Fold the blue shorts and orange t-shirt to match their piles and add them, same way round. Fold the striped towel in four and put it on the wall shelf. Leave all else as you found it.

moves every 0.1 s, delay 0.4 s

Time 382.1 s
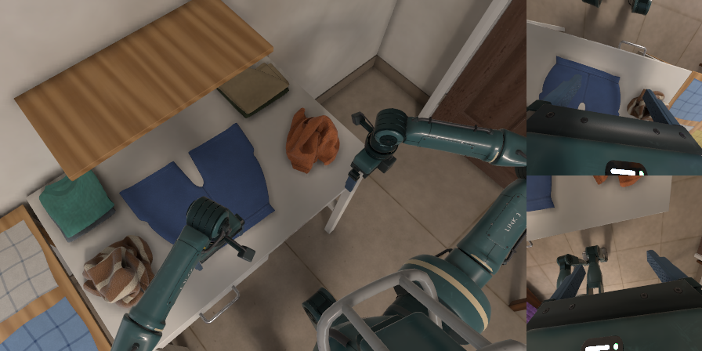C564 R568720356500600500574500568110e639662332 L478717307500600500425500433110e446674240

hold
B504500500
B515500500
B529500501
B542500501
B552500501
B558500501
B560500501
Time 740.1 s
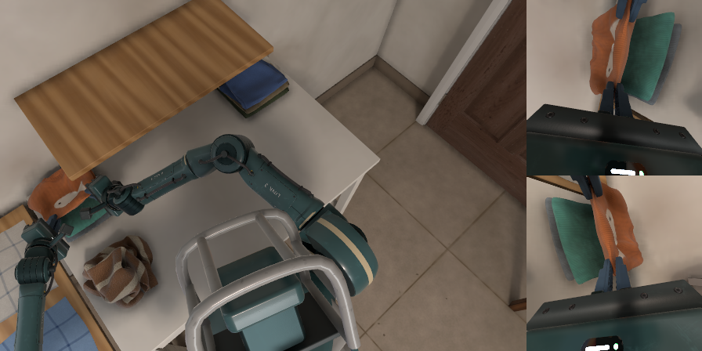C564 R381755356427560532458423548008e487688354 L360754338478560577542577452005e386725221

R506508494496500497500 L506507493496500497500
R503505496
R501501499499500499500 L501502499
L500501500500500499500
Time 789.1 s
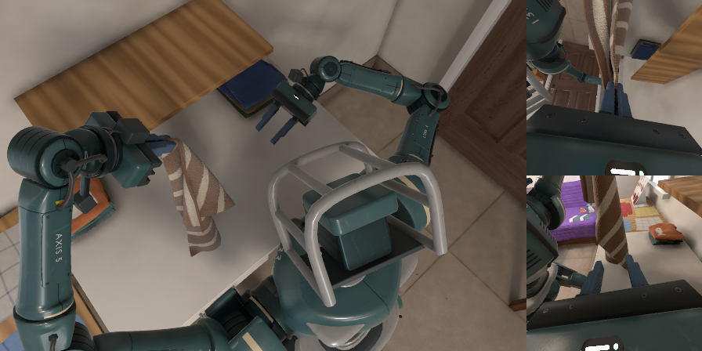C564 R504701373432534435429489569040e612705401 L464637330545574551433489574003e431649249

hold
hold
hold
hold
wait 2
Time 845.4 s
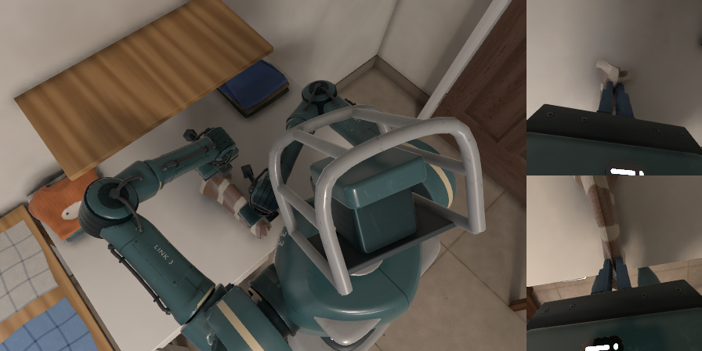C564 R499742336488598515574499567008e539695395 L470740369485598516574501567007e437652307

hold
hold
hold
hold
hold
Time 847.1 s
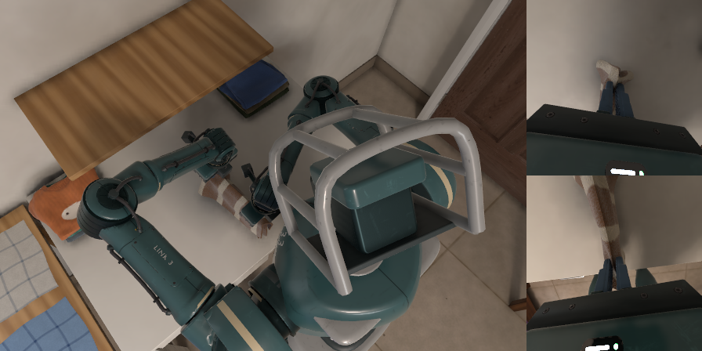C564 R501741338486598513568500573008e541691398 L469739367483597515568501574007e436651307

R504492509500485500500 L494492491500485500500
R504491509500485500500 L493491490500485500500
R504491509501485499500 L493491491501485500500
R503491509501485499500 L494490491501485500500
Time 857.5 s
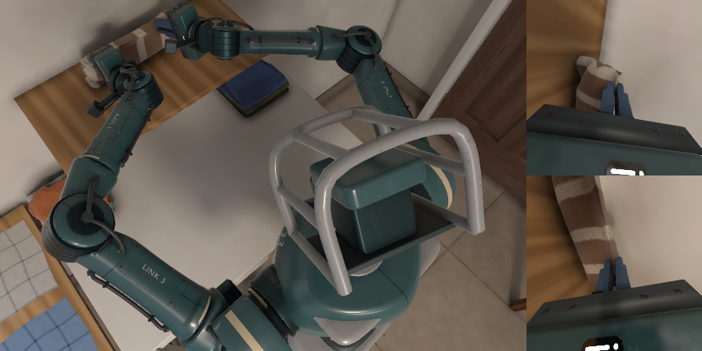C564 R442669428424536553477407530007e557662406 L410667401433537564478407530005e435633292

R511514492491502492500 L508514489491499492500
R511514491492501493500 L508514488491499493500
R511513492492501493500 L509514488491500493500
R511514492492501492500 L508513489492500493500
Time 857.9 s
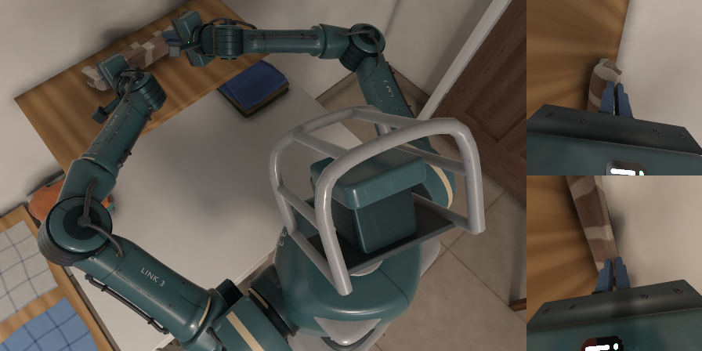C564 R446675424428550549468414541007e558661406 L414673396438551560468414540005e435632290

R510513491492501492500 L508514489492499493500
R510513491492501493500 L508513489492499493500
R509510493493501494500 L506511490493500494500
R507508496495501495500 L504508493494500496500
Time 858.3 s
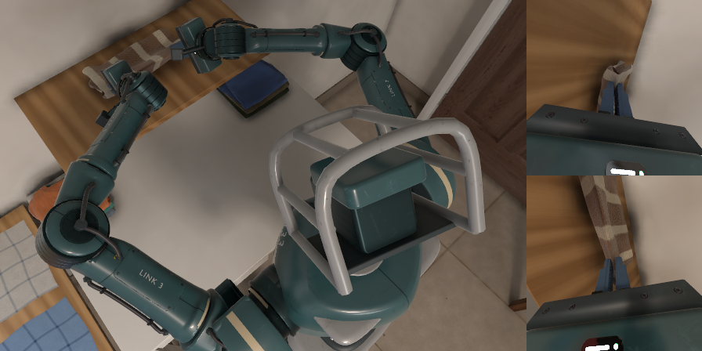C564 R450680419434562542460423550007e559661407 L418678392444564553460423550004e434632290

R503505499 L502505496
R502503501 L500503498
hold
hold
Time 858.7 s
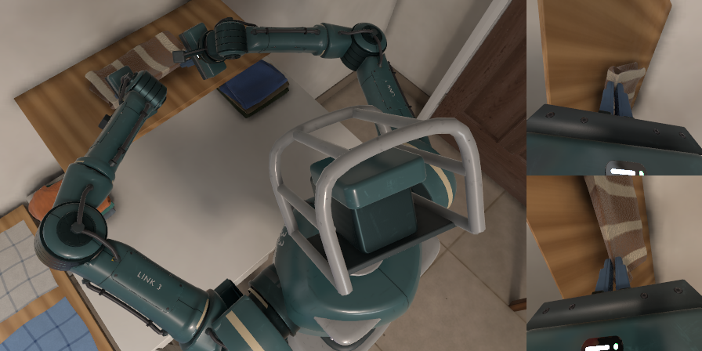C564 R453684415439571536454432557006e559661407 L421682388449572547454431556004e433633289

R501500501 L499501499499500500510
R501499501499502499508 L500500499
R501498500 L501499500
R500497498500500500509 L502497500499500500509
R501496498500500500500 L502496500
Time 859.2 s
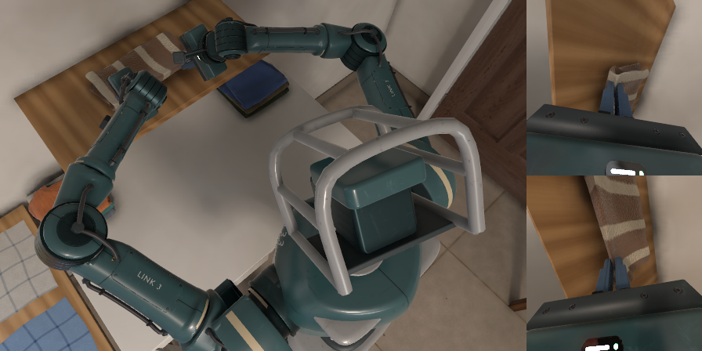C564 R454685415439571535454432557006e559661407 L421683388449573546453432557006e433633289

R501496499500500499505 L502497500500500499505
R500497499 L502498499
R500498498 L501498499
R500499499
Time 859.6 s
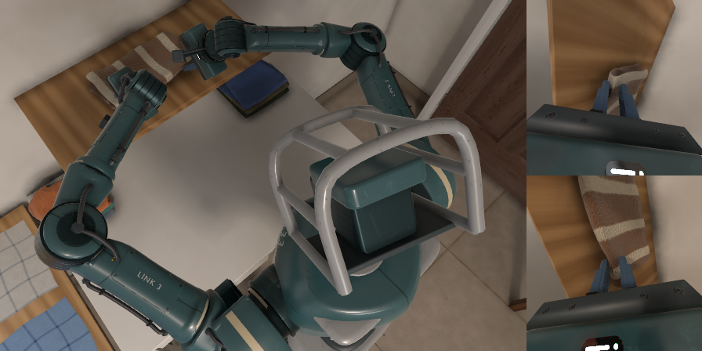C564 R454684415440572536454433558023e559661406 L421682387449574545453433557023e434632289

hold
hold
R500500500
hold
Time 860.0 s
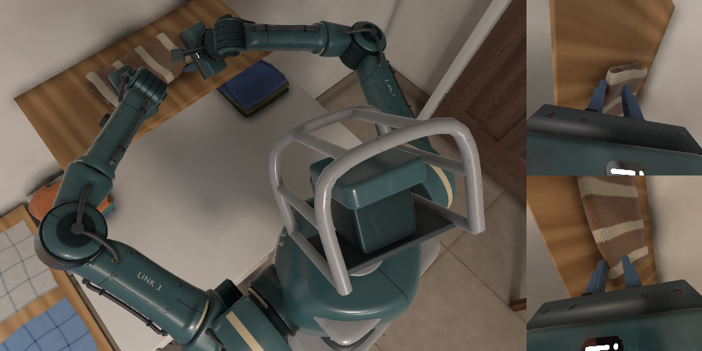C564 R454683414441572536453433558028e558660406 L422681387450574545453433557028e434632289

hold
R503496498500500501503 L502496497500501500503
R507490495499500501510 L505491493501502499510
R511484492499499501500 L507484489503503497500e497492482
R514481490499498501505 L508480486503504496505e495492477
R515479489499498501500 L508479485503505496500e494494476
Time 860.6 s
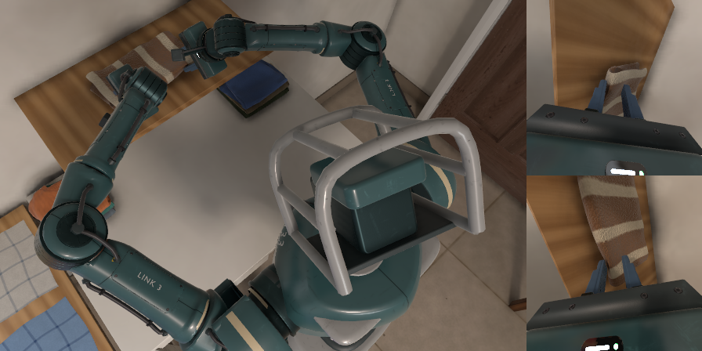C564 R455682414440572535453433558031e559660406 L422680387450574545453433558030e433632289

R515478490499498501505 L508479485503505495506e494496476
R515479491498498501500 L507478485503505495500
R515478492498499501505e512490500 L506478485503505495504
R516478493498499500500e512488499 L506478484502504495500
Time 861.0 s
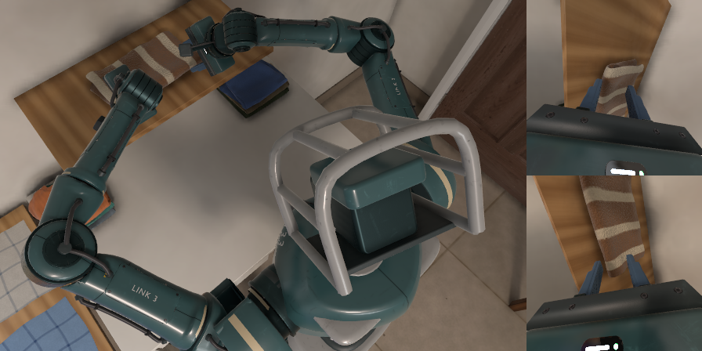C564 R460674410438571533454433558043e564657407 L426672381457574551453433557043e431629280

R516477493498498500505 L505478484502504495505
R516478493498498500500 L505477485502505496500
R515479494498499500500 L503478485502504496500
R512482496498499500500 L502482487502503496500
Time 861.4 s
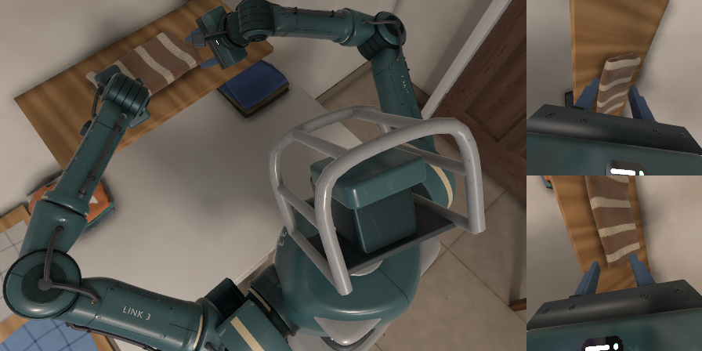C564 R467664406437571530453434559053e569653407 L428663374466575557452434558053e429628270

R509487498 L502487491501502497500
R505494499 L501494496500501498500
R501498500500500500503 L500498499500501499503
hold
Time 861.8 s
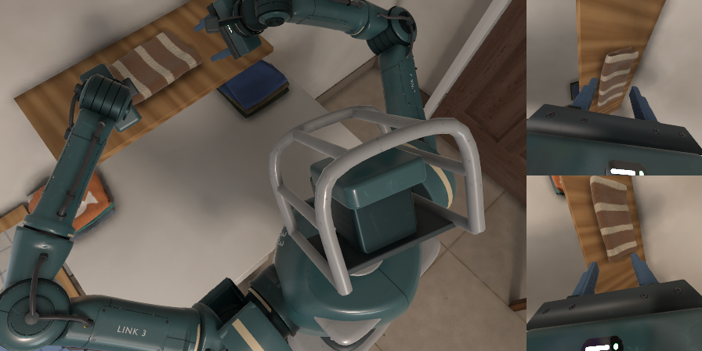C564 R473655404436572526452436559058e572650406 L430653368475575562452435559058e427629262

hold
hold
hold
R508502496500499500503 L504502493500500500503
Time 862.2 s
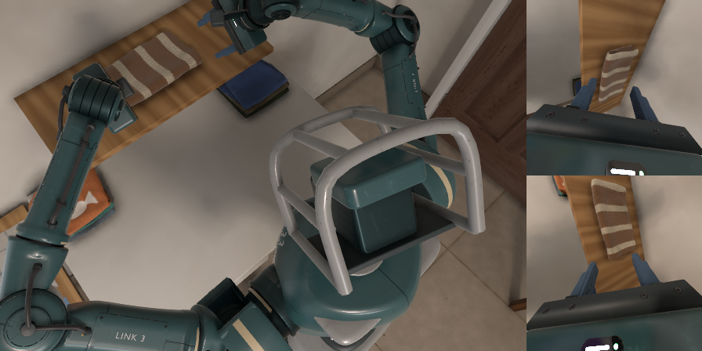C564 R474653404436572526452436560061e573649406 L430652366477575562451436559061e427629261

R516505490499499500510 L509505484501500499510e499501483
R525508485499499500500 L514507474501501498500e497504474
R530511482499499500506 L516510468501501497506e496508470
R530515482498498500500 L516515467501501497500
R527518483498498499504 L516517470500501496505
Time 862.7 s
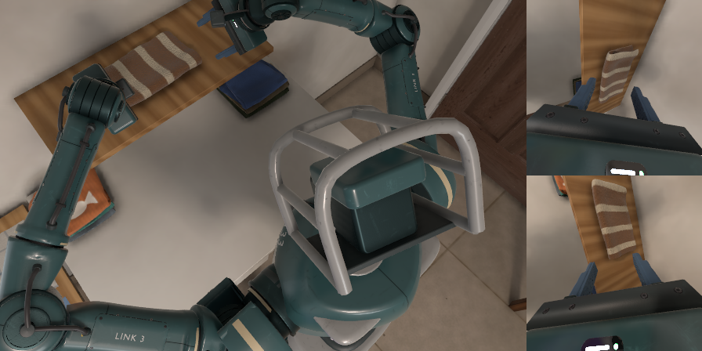C564 R476654403436572525451436559068e576650407 L431653364477575562451436559068e427629258

R523520485498498498500 L515519474499501496500
R520522486497499498504 L514522477499501496503
R519526487496499498500 L513526478498501495500
R518530487496499496503e519509498 L513530479497501495503e498513483
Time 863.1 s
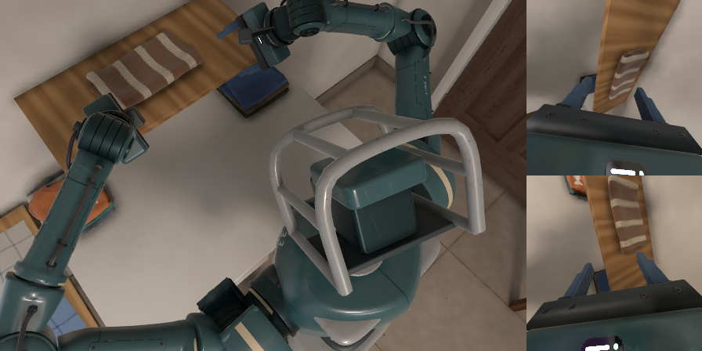C564 R489659395435573522450437560081e587654407 L438658351481574564450437559081e425634245

R516534488496499495500 L513534481496501494500e498513486
R515537489496499495500 L512536483496500494500e497515488
R512539491496500495500 L509538486496500495500e497515492
R508538494497500496500 L506538490497500497500e497514494
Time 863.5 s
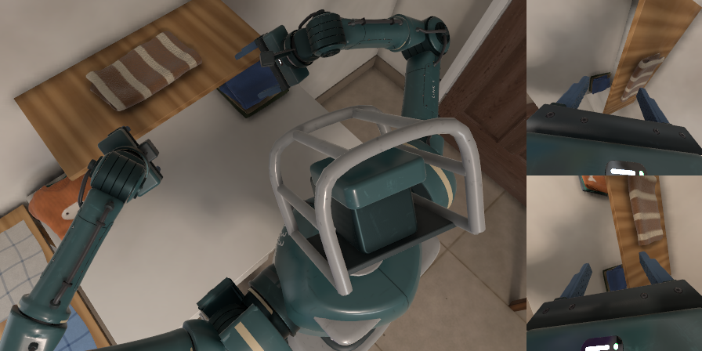C564 R498670388437575518448441561088e596659407 L444668341487577563446441561088e423641237

R504537497 L503537495e496513497
R501537499 L501537498500500499503e497512500
R500536501 L500537500
R499536501 L499537501
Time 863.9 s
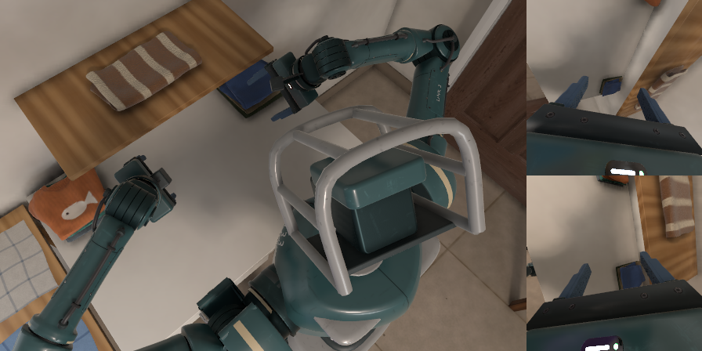C564 R504686384442580513443449564088e601664406 L448684334493581559443449564088e422647233

R497536503501500501500 L498537502501500501500
R496538504502500502500 L497537503502500502500
R496538505503500503500 L496537504503500503500
R495536506503500503500 L495536505503500503500
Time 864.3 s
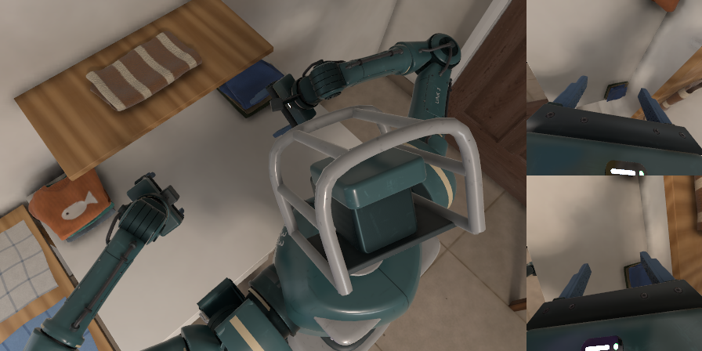C564 R504702383443581513442450564088e604670405 L449700333494581558442450564091e420653233

R494530506503500502500 L495530506502500503500
R495522506502500502500 L495522505502500502500
R497511503 L497511503
R500503501 L498503500501500501500
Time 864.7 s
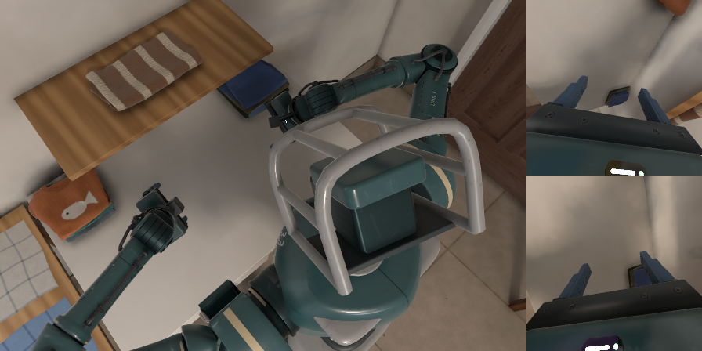C564 R503718385440579515444446563088e605678405 L447717335491579561444446562091e418659236

R500500500501500500500 Le501496502
L500500500
hold
hold
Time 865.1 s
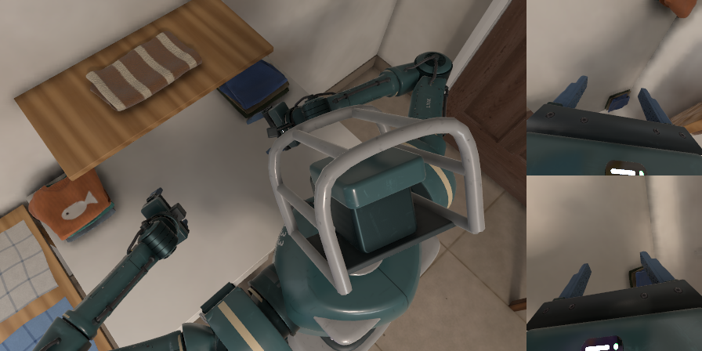C564 R501726387438577517445443561088e605681404 L445724337489577563445443561091e417662238

R500504500e500501500 L500504500e500505500
R500511500e500508500 L500511500e500512500
R500519501e500516500 L500519500e500518501
R500525500e500522500 L500525500e500522501
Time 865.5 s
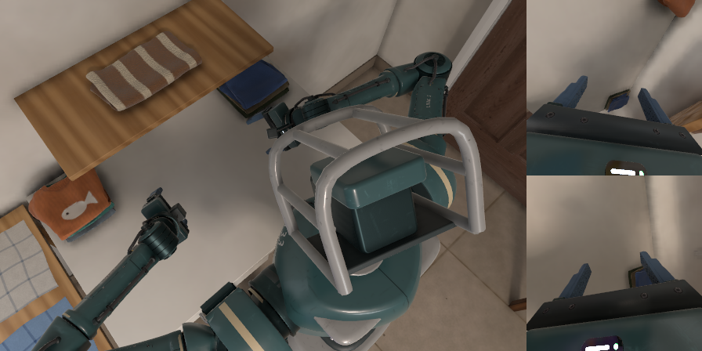C564 R501726387439577517445443561088e604681404 L445724337489577563445442561091e417661238

R500524500e500523500 L500524500e500523501
R500522500e500522500 L500522500e500522500
R500521500e500521500 L500521500e500521500
R500521500e500521500 L500521500e500521500
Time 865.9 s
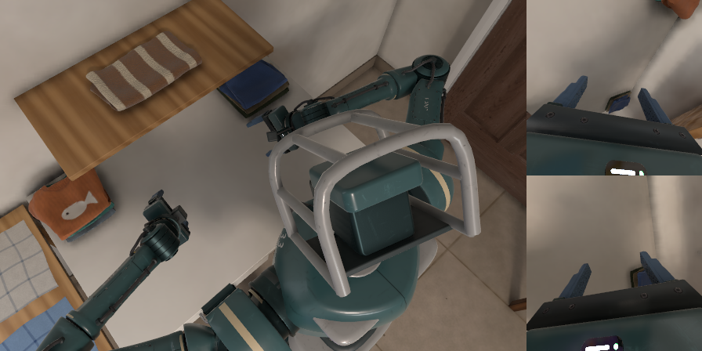C564 R501732387439577517445443561088e604687405 L446731337489577563445442561091e417668239

R500520500e500521500 L500520500e500521500
R500520500e500520500 L500520500e500521500
R500518500e500519500 L500518500e500519499
R500512500e500516500 L500512500e501515498
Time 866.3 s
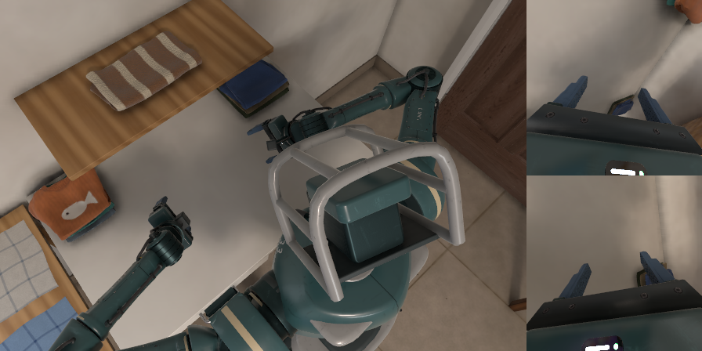C564 R501742387439577517445443561088e604697404 L445741337489577563445442561091e417678239

Le501507499
hold
hold
hold
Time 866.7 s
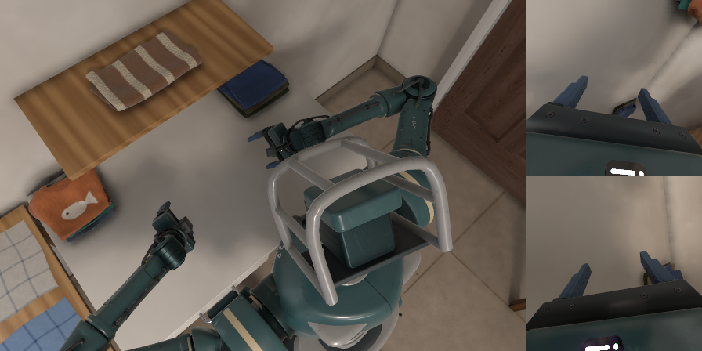C564 R501751387439577517445443561088e604705405 L445749337489577563445442561091e417686239

hold
R501499506502499499500
R502498513505497499500
R503496521509495498500
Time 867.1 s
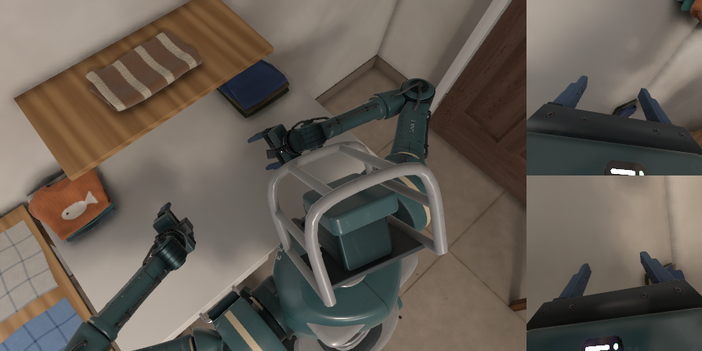C564 R501751387438577517445443561088e604705405 L446749337489577563445442561091e417686239

R504495526511493497500
R505495529512492497500
R504495529512492496500
R503495529512493496500
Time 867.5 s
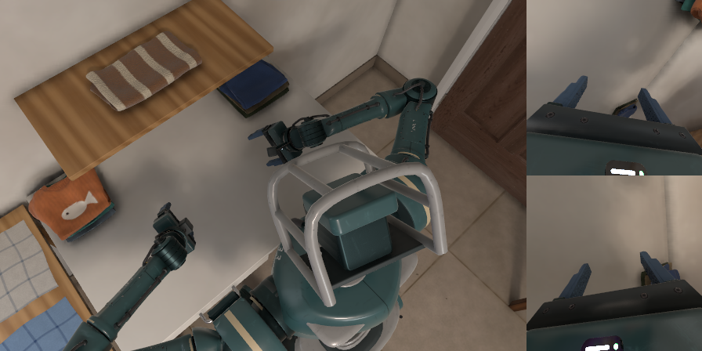C564 R502750392439577521442439554088e606704404 L446749337489577563445442561091e417686239

R503496528511493497497
R503496528511493496497
R502496527512493496500
R501497527511493496500
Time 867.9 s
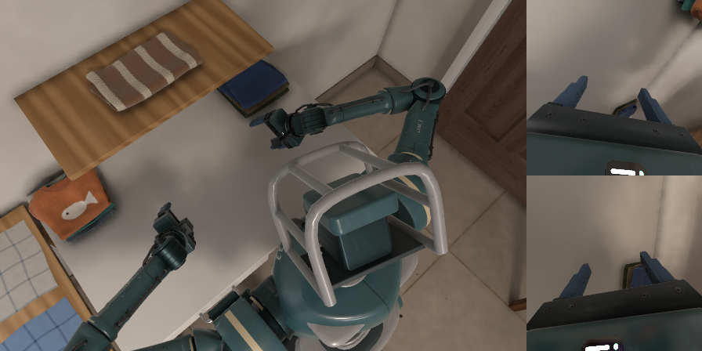C564 R503748405440576527433435535088e610702403 L446749337489577563445442561091e417686239

R501497527511494496500
R500497526511494496500
R499497525511493496500
R499498525510493496500
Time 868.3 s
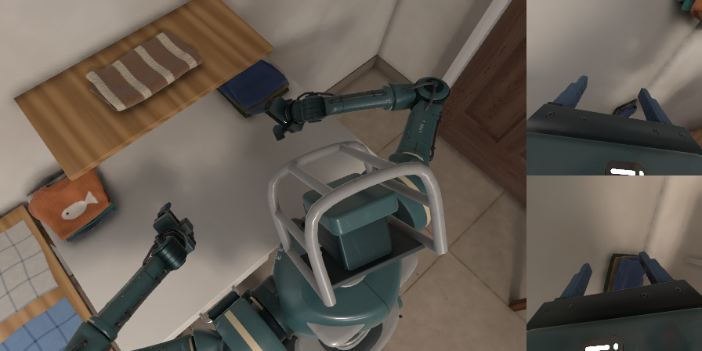C564 R505746417441574533426434516085e611701402 L446749337489577563445442561091e417686239

R499499525510493496500
R498499524511494497500
R497499524511494496500
R497499523510494495500
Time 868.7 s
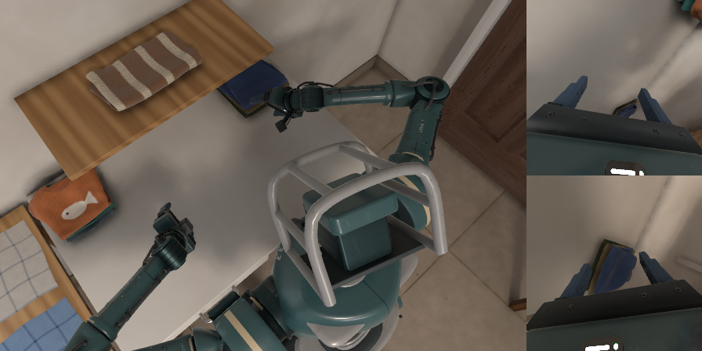C564 R504745428442572539422438498085e611700402 L446749337489577563445442561091e417686239

R497499523511493495500e493496503
R497500523513492495500
R498500524513492494500
R498500523513492492500
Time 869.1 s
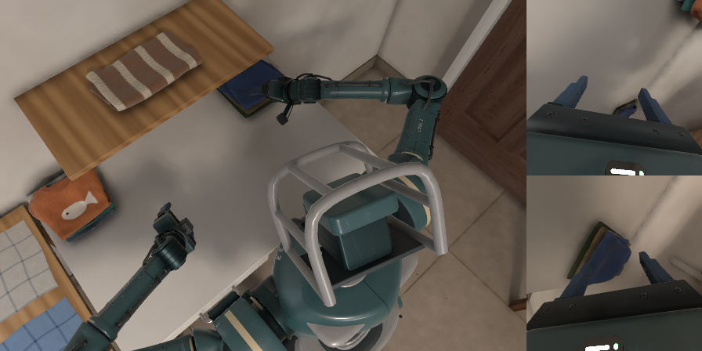C564 R503745439443569544419445481085e609700403 L446749337489577563445442561091e417686239

R496499523514492492500
R496500522514492492500
R496501522514492492500
R495501522513492492500
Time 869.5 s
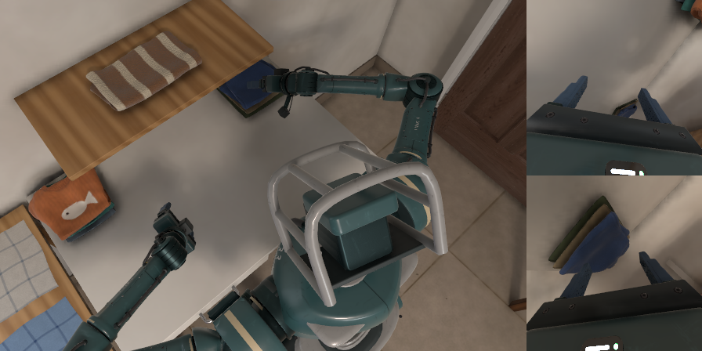C564 R502745449443565550418458461085e606699404 L446749337489577563445442561091e417686239

R495502522512493493500
R494502521511494493500
R493502521510495494500
R491502521509495495500
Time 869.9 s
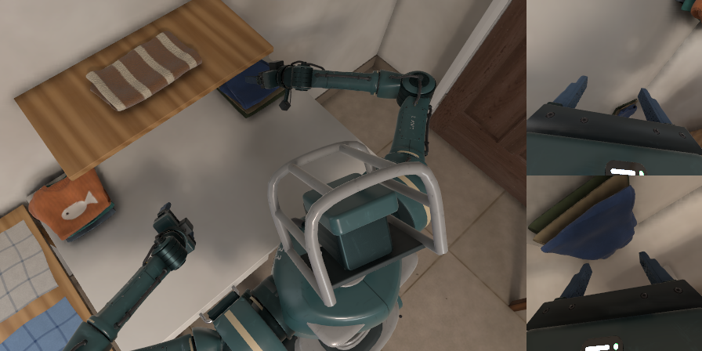C564 R500745459444561556420478444085e602699406 L446749337489577563445442561091e417686239

R490503520507496496500
R489504520504498497500
R488505519502499499500
R486509520
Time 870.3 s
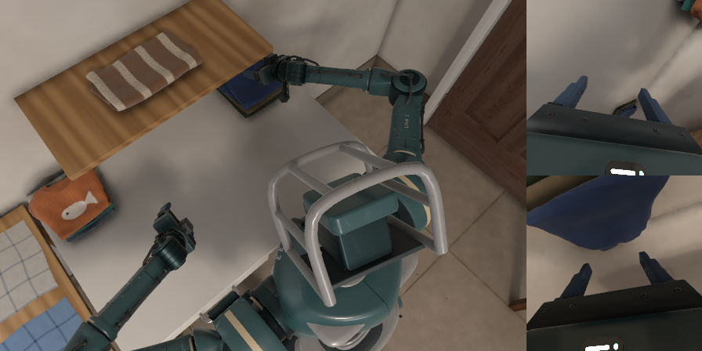C564 R497746468444557560424495435085e596700408 L446749337489577563445442561091e417686239

R485515520
R486515517
R490512512
R495506506
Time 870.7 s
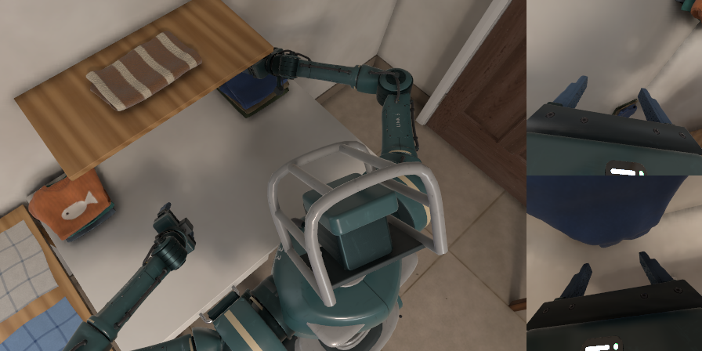C564 R492749477444556561426499433085e587701409 L446749337489577563445442561091e417686239

hold
hold
hold
R500500500500500499496
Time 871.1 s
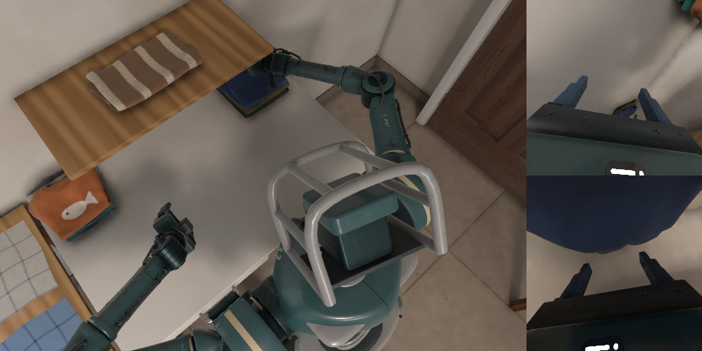C564 R488754482444556561426499433085e579703409 L446749337489577563445442561091e417686239

R499502499
R497503498500500500489
R497504498
R496504498
R496504498500500500496
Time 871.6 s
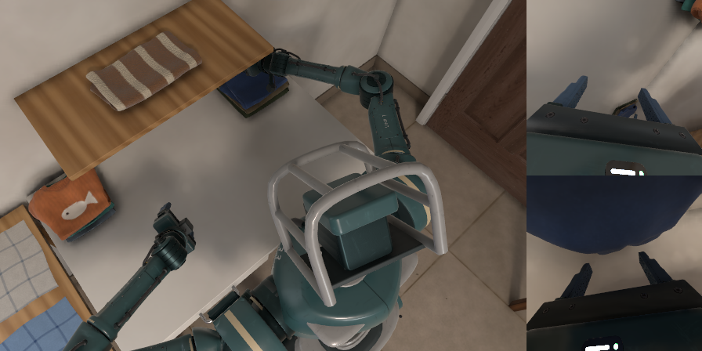C564 R487754482445556561426500433081e578703409 L446749337489577563445442561091e417686239

R497504498
R498505498
R498505498
R498505499
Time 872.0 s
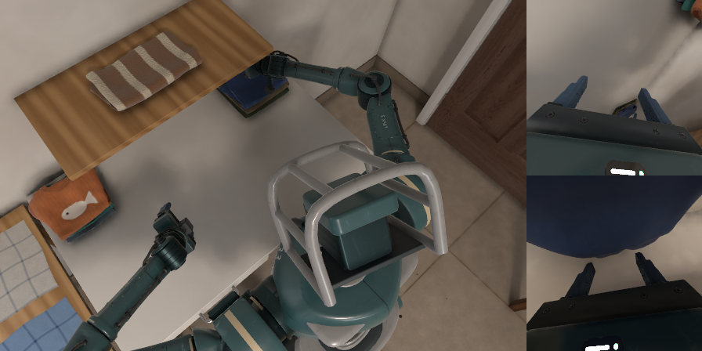C564 R486756481445556561426500433069e577704409 L446749337489577563445442561091e417686239

R499505500
R499506500
R500506499
R500506499
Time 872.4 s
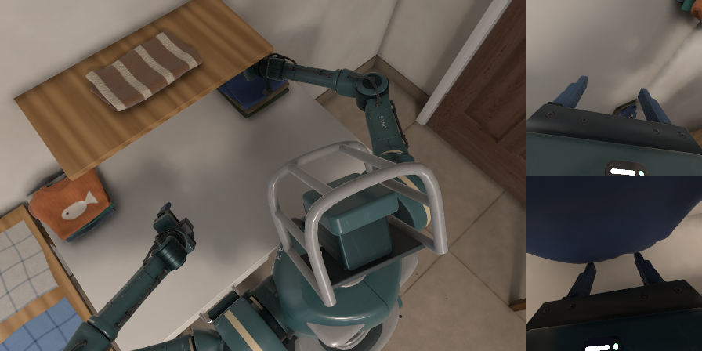C564 R485758480445556561426500433069e576705409 L446749337489577563445442561091e417686239

R500506500
R499506500
R499506500
R500505500
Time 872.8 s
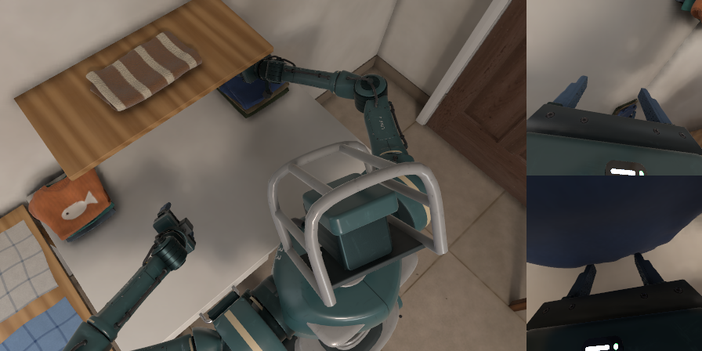C564 R485761480445556561425500433069e576707409 L446749337489577563445442561091e417686239

R500506500
R500506500
R500506500
R500506500
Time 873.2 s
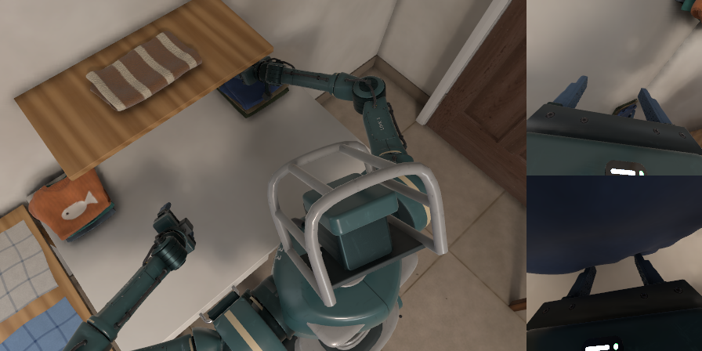C564 R484763480445556561426500433069e575708409 L446749337489577563445442561091e417686239

R499506499
R499507499
R500508500
R500500500
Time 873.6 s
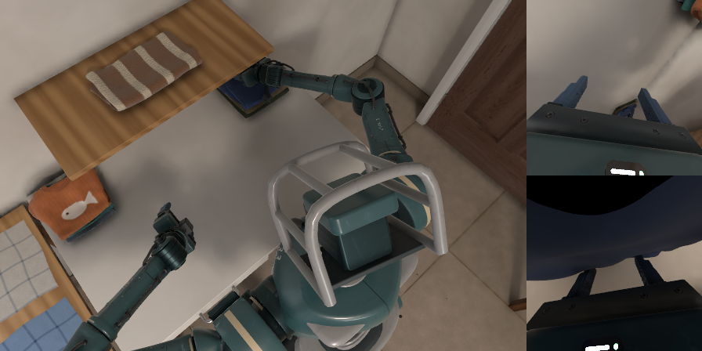C564 R485765480445556561425500433069e574709408 L446749337489577563445442561091e417686239

hold
hold
hold
hold
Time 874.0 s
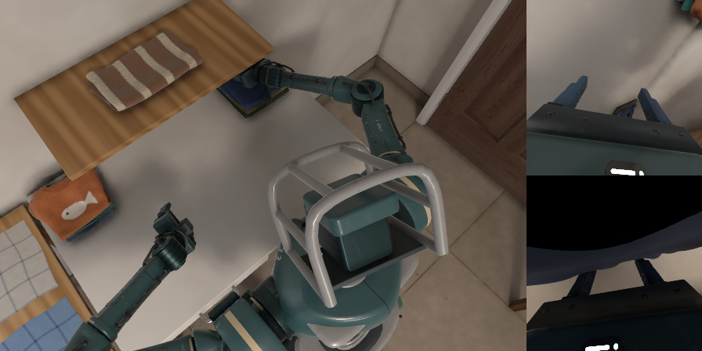C564 R485766480444556562426500433069e574710408 L446749337489577563445442561091e417686239

hold
R499497499
R500492499500499500500
R501487498
R502483498
R503482497
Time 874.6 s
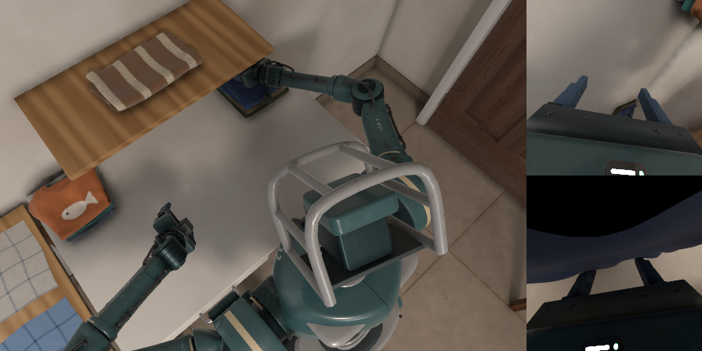C564 R484765480445556561426500433069e574709408 L446749337489577563445442561091e417686239

R503484496
R505486493
R505486490
R506487487
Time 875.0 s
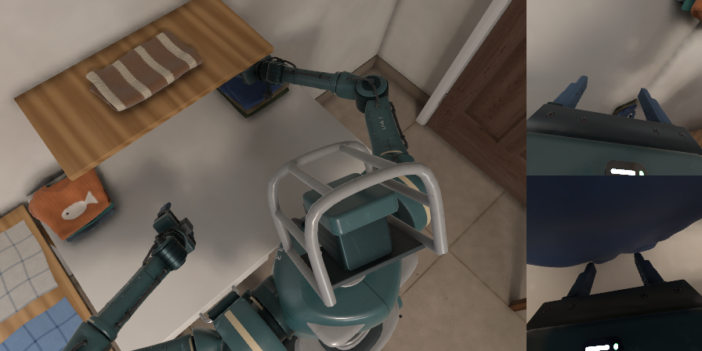C564 R485759479444556561426500433069e577706409 L446749337489577563445442561091e417686239

R507489485
R507491487
R505494491
R502498495
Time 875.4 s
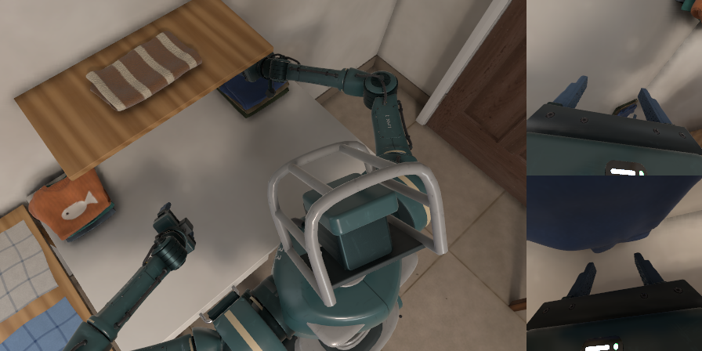C564 R487753475444556561426500433069e583703409 L446749337489577563445442561091e417686239

hold
hold
R499499491501499500497 L497499499500503503496
R499497481 L493498498499505506489
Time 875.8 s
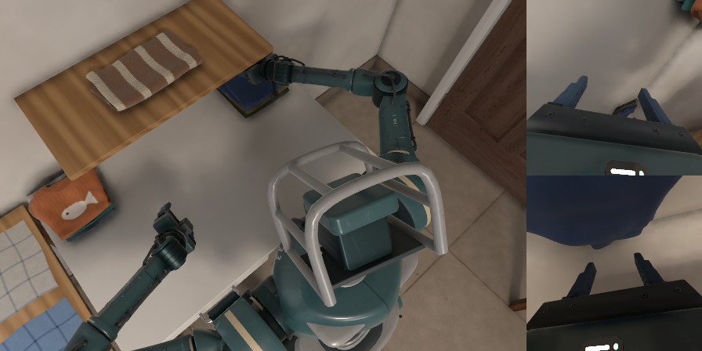C564 R490750471444556561426500433069e587702409 L446749337489577563445442561091e417686239

R500496471500498500496 L489498496499508510500
R500495465500497500491 L487497496498511512494e502506487
R499495462500497499500 L486497496498512513500
R498496461500497499496 L485497496498512513493
